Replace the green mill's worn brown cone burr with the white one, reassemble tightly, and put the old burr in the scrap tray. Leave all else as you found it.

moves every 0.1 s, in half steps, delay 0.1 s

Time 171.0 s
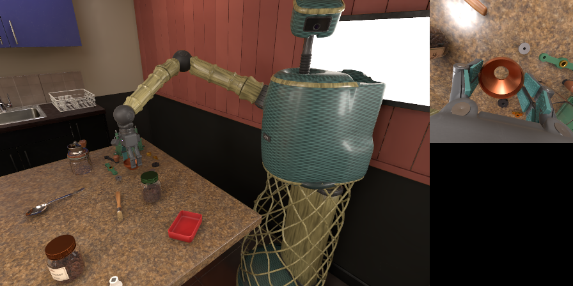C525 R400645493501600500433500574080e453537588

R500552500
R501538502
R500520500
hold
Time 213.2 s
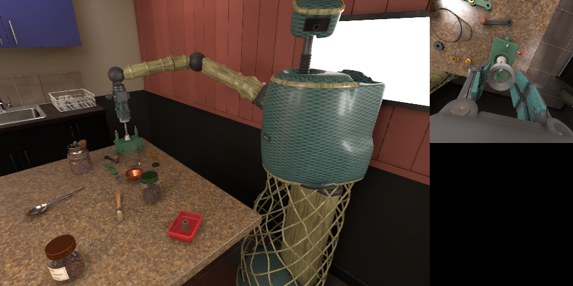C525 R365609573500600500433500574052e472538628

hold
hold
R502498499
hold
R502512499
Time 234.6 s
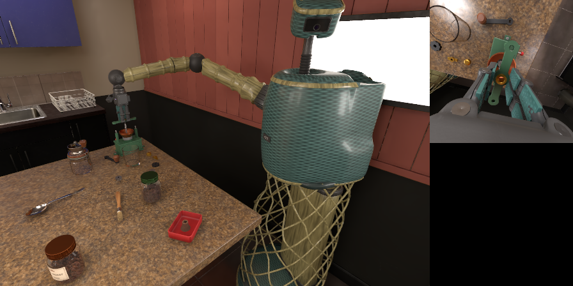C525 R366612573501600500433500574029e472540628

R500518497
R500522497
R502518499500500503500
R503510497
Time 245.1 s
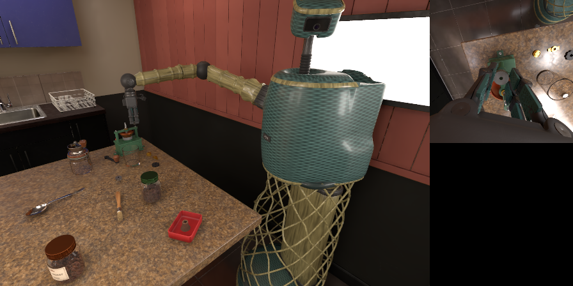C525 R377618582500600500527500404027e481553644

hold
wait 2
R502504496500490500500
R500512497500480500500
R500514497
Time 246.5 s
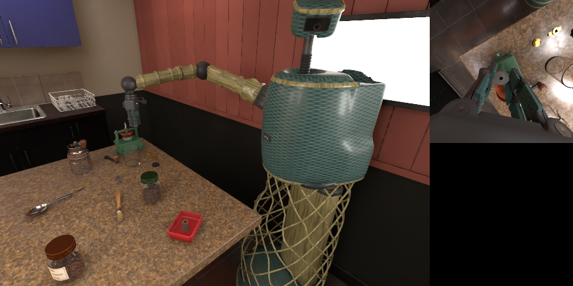C525 R377622582500600500478500402027e480552643

R500502500500604500500
R500502500500604500500e500500500
R500502500500602500500
R500502500500602500500
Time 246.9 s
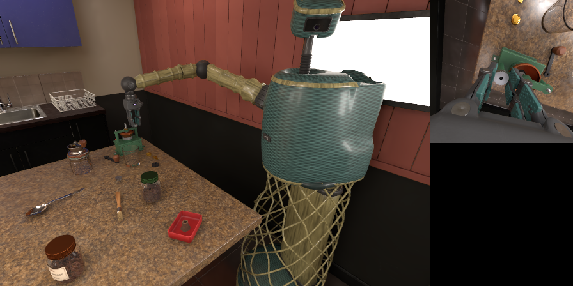C525 R377622582500600500417500444027e480551643

R500502500500604500500
R500502500500604500500
R500502500500602500500
R500502500498602501500
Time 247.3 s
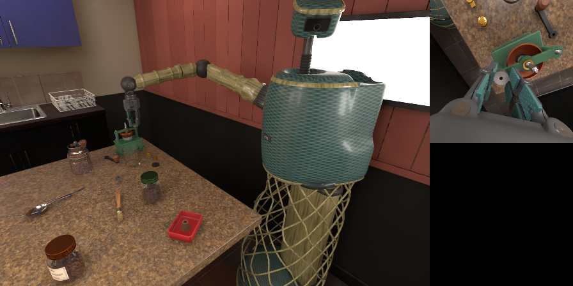C525 R376622582500600500401500517027e480549642

R502502499498602501500
R502502499500602500500
R502502499500602500500
R502502499500602500500e500498500
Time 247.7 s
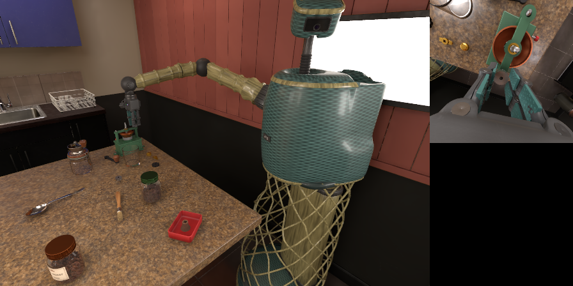C525 R376622582500600500440500580027e480547642

R502502499499602498500
R503502500499604498500
R502502499500602500500
R502504499500602500500e501478492
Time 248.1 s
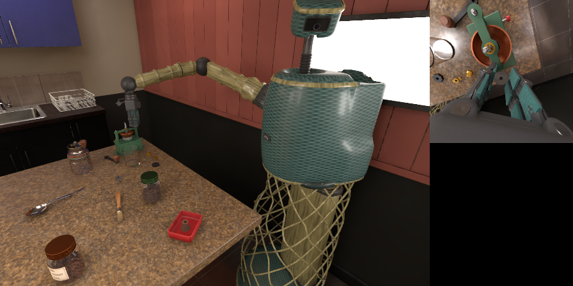C525 R376622582500600500513500599027e480546641

R502504496499602498500e500444474
R502504496499604498500e501416460
R500502497500606500500
R500502497500608500500
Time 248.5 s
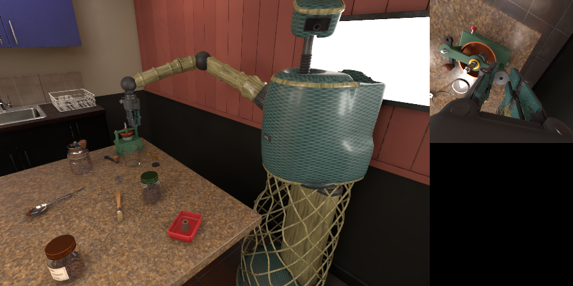C525 R377622582500600500578500562027e480533635

R500502497500608500500e500470482
R500500497500608500500
R500500497500606500500
R500500497500606500500
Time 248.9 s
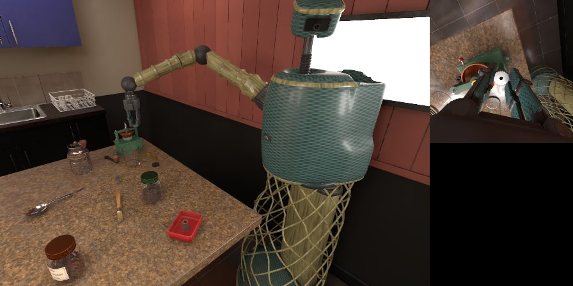C525 R377622582500600500599500487027e480526631

R499498498500604500500
R499498498500572500500
R499498498500530500500
hold
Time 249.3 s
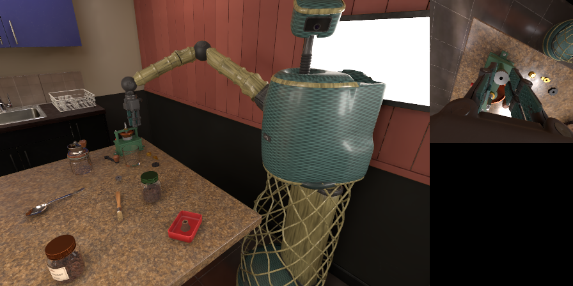C525 R377622582500600500574500432027e480522628

hold
R499498498500500500510
R500498497500500500507
R500498497500490500500
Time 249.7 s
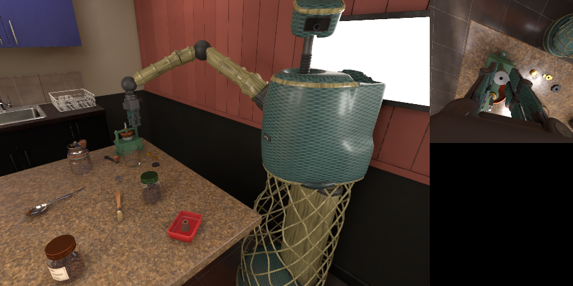C525 R377622582500600500573500431033e480522627

R502498499500474500500
R502498499500440500500
R502498499500406500500
R502500499500392500500
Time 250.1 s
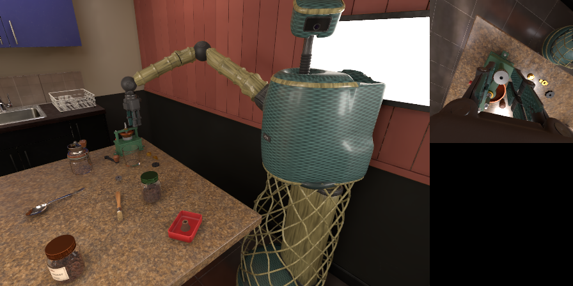C525 R377622582500600500591500458035e480525630

R502500499500392500500
R502500499500394500500
R500498497500394500500
R502500499501396502500
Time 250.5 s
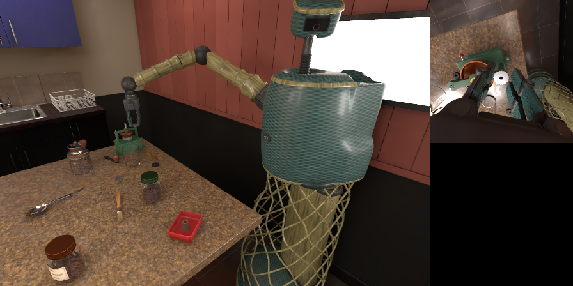C525 R377622582500600500593500536035e480531634

R502498499501396502500
R502500499500396500500
R502500499500396500500
R502500499500396500500
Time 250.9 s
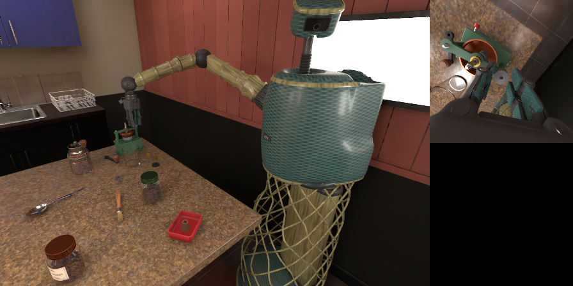C525 R377622582500600500541500591035e481536637

R500498497500396500500
R502498499500396500500
R502498499500396500500
R502500499500396500500
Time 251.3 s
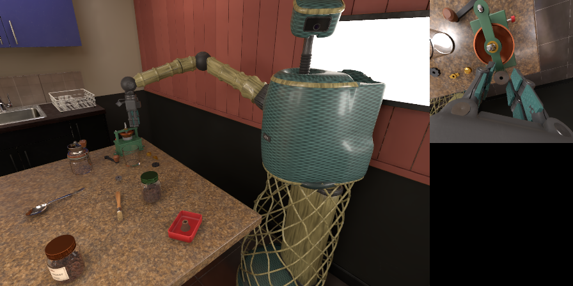C525 R377622582500600500465500594035e481540639

R500500497500396500500
R500498497500396500500
R503498497500396500500
R503500497500410500466
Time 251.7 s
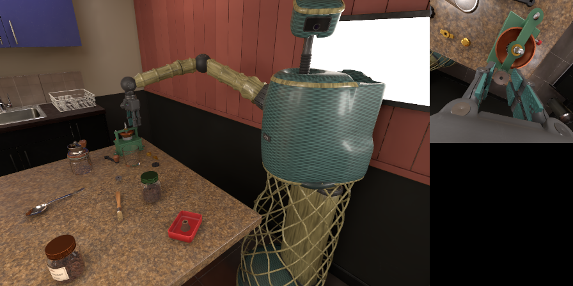C525 R377622582500600500409500542035e480543640

R502498499498450501500
hold
R502498499500512500500
R502498499500536500500
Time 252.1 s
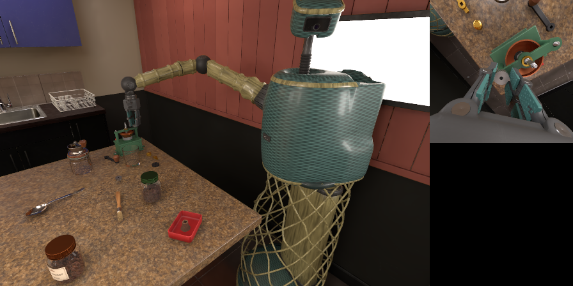C525 R377622582500600500401500513027e481543640

R502498499500570500500
R502498499502594499500
R502498499502602499500
R502498499500604500500
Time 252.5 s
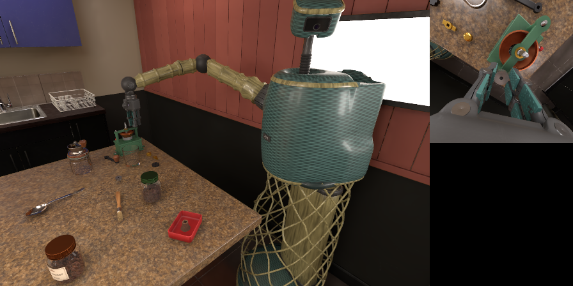C525 R377622582500600500422500563027e481541639

R502498499500604500500
R502498499499604498500
R502498499499604498500
R502498499499604498500
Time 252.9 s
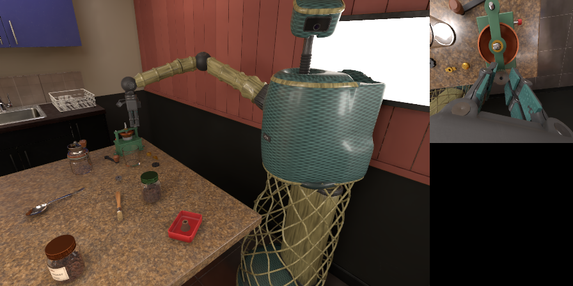C525 R377622582499600500488500599027e481537638

R502498499499606498500
R502498499499604498500
R502498499499604498500
R502498499500604500500
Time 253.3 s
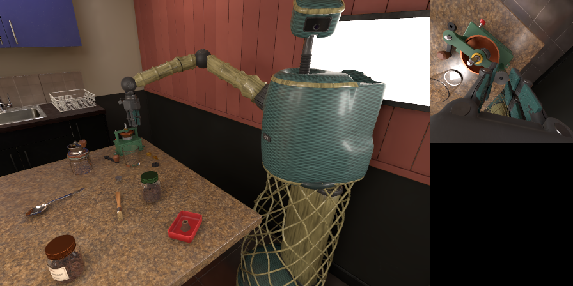C525 R377622582500600500561500579027e480533635

R502498499500604500500
R502498499500604500500
R502498499500606500500
R502498499500608500500e500482487
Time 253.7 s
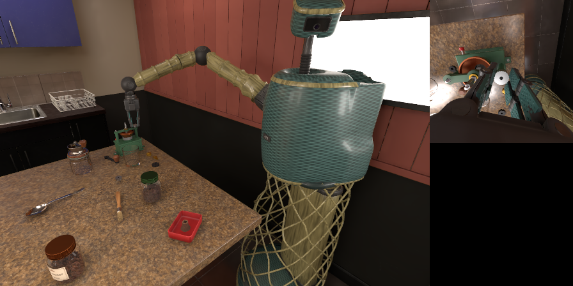C525 R377622582500600500599500513027e480528632

R502498499500608500500
R502498499498608501500
R502498499498582501500
R502498499500538500500
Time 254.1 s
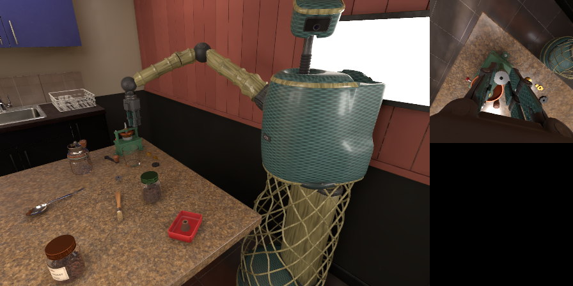C525 R377622582500600500579500439027e480523628

hold
hold
hold
R502498499500500500510
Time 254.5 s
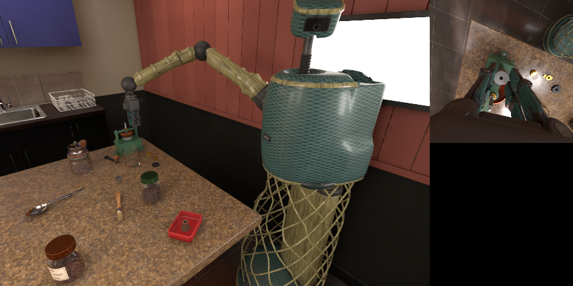C525 R377622582500600500573501432027e480523628

R502498499500502500508
hold
R500498497500490500500
R500498497500472500500
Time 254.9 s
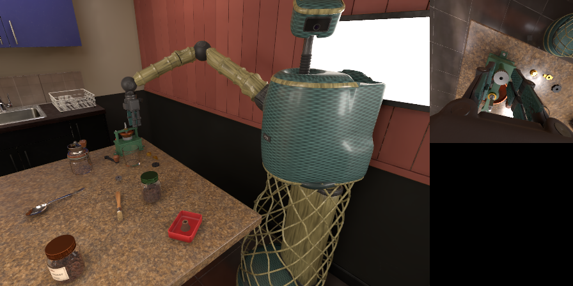C525 R377622582500600500575500433035e480523628

R502498499500440500500
R502500499500408500500
R502500499500394500500
R502500499500392500500
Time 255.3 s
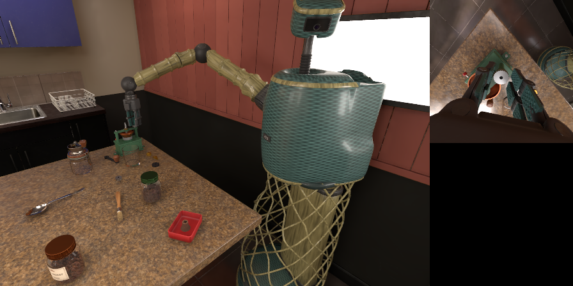C525 R377622582500600500599500487035e480528632

R502498499500392500500
R502498499500394500500
R502498499501396502500
R502500499501396502500
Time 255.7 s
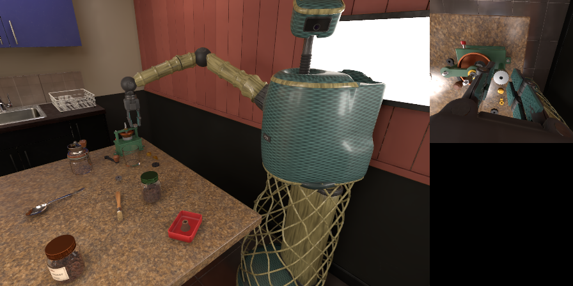C525 R377622582500600500579500562035e481533635

R502500499500396500500
R502500499500396500500
R500498497500396500500
R502500499500396500500
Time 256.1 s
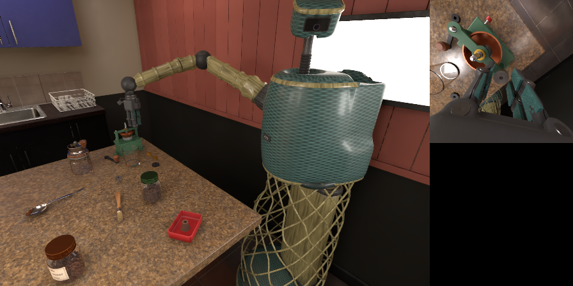C525 R377622582500600500513500599035e480537637

R502498499500396500500
R502498499500396500500
R500498497500396500500
R500498497500396500500
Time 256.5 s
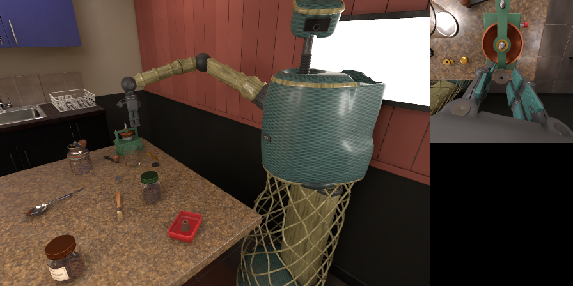C525 R377622582500600500440500580035e480541639

R502498499500396500500
R503500497500396500500
R502500499498412501465
R502498499498450501500
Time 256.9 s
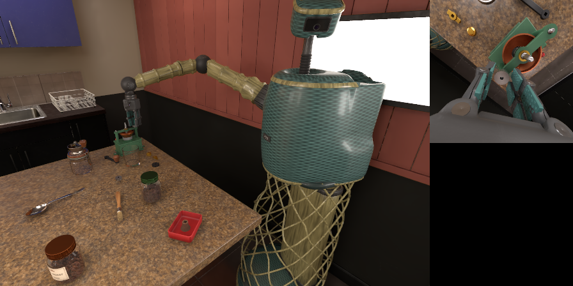C525 R377622582500600500402500519032e481544640

R502498499500486500500
R503498497501512502500
R503498497500536500500
R503498497500568500500
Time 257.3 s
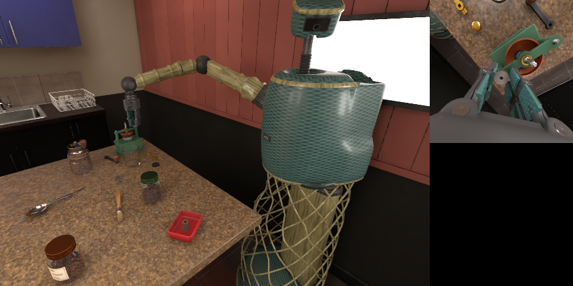C525 R377622582500600500403500523027e481544640

R503498497500594500500
R502498499500604500500
R502498499500606500500
R502498499500604500500
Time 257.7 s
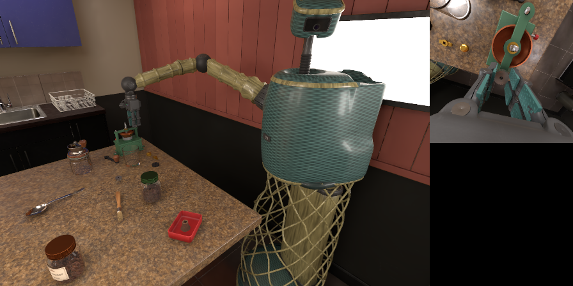C525 R377622582499600500444500583027e481541639

R502498499499604498500
R502498499499604498500
R502498499499604498500
R502498499499604498500
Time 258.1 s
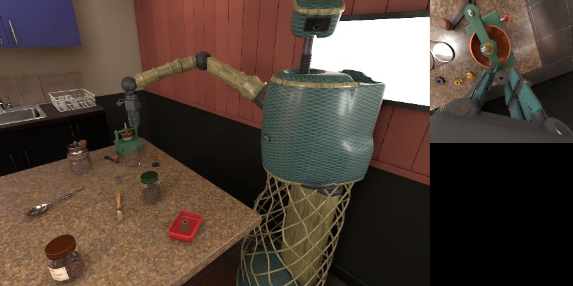C525 R377622582499600500517500598027e481537637

R502498499499604498500
R502498499499604498500
R502498499499604498500
R502498499497604500500
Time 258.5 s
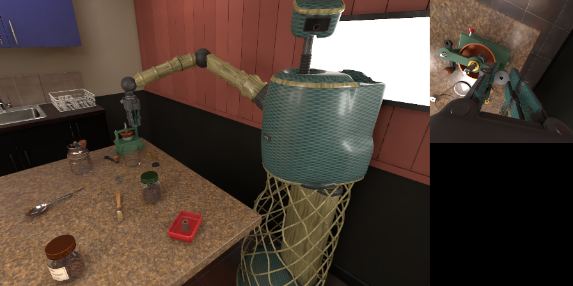C525 R377622582500600501581500558027e480532635

R502498499497604500500
R502498499500606500500
R502498499500608500500
R502498499500608500500e500478484
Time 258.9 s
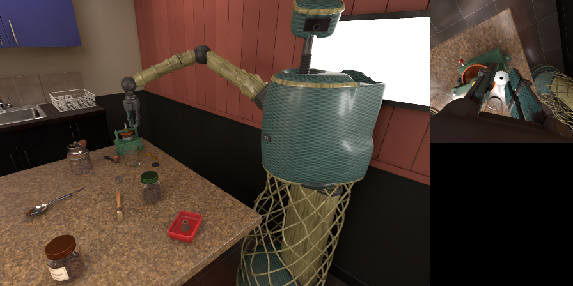C525 R377622582500600500599500483027e480527631

R502498499500610500500
R502498499500582500500
R502498499500538500500
hold
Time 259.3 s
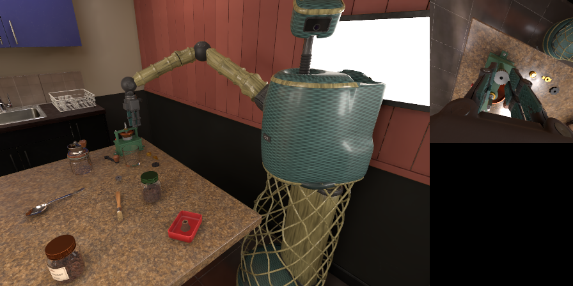C525 R377622582500600500573500432027e480523628

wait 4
R503498500
hold
hold
R502498499500502500510
R502498499500502500508
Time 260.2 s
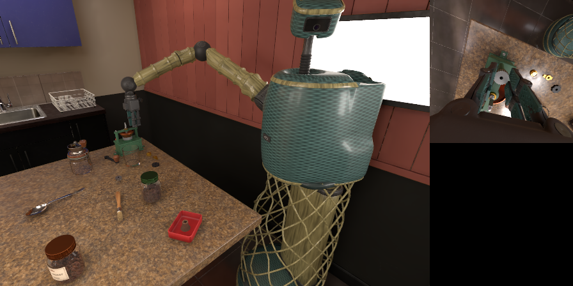C525 R377622582500600500573500432027e480523628

R502498499500490500500
R502498499500472500500
R502498499500440500500
R502500499500408500500
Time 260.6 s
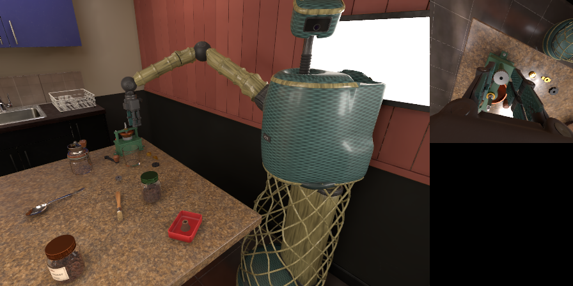C525 R377622582500600500582500443035e481525630

R502500499500394500500
R502500499500392500500
R502498499500392500500
R502498499500394500500
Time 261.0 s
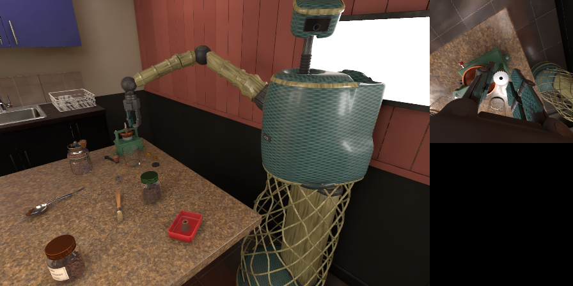C525 R377622582500600500598500517035e480531634

R502498499501396502500
R500498497500396503500
R502500499500396500500
R503500500500396500500
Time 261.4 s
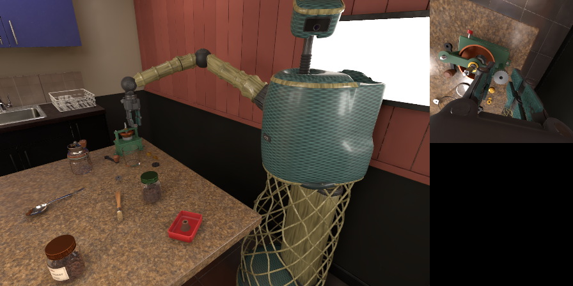C525 R377622582500600500558500582035e481535637

R500498497500396500500
R502500499500396500500
R502500499500396500500
R502498499500396500500
